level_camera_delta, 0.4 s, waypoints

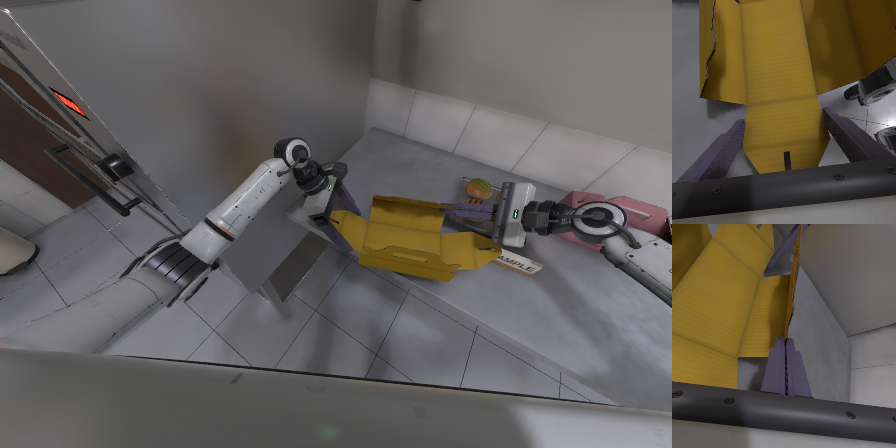R 286 441 381, -62 53 58, 17 -63 75, 1. L 43 501 358, 51 85 -13, -25 0 -97, 111. Base. Camera 524, 0 80 60, 100 0 0

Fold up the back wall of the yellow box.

R488499454521501493499 L502500502500496500498 B500500500
